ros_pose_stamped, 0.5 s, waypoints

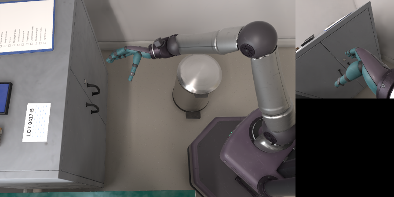R 633 207 784, -1 92 -39, 100 2 1, 96, tips 15 -12 123, 21 107 124, 4 106 125, -13 107 122, -28 104 102. Camera 218 464 1750, 24 -24 -94, -72 -70 -1
pose: {position: {x: 0.6326, y: 0.2073, z: 0.7841}, orientation: {x: -0.582, y: -0.597, z: -0.389, w: 0.391}}
gripper: {position: 0.0960}
thumb: {thumb_x: 0.0150, thumb_y: -0.0121, thumb_z: 0.1230}
index: {index_x: 0.0214, index_y: 0.1066, index_z: 0.1238}
middle: {middle_x: 0.0040, middle_y: 0.1062, middle_z: 0.1253}
ring: {ring_x: -0.0125, ring_y: 0.1067, ring_z: 0.1216}
little: {little_x: -0.0281, little_y: 0.1044, little_z: 0.1022}

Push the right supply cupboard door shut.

pose: {position: {x: 0.6270, y: 0.1998, z: 0.7835}, orientation: {x: -0.580, y: -0.599, z: -0.387, w: 0.393}}
thumb: {thumb_x: 0.0149, thumb_y: -0.0120, thumb_z: 0.1231}
index: {index_x: 0.0212, index_y: 0.1058, index_z: 0.1242}
middle: {middle_x: 0.0039, middle_y: 0.1063, middle_z: 0.1253}
ring: {ring_x: -0.0126, ring_y: 0.1067, ring_z: 0.1216}
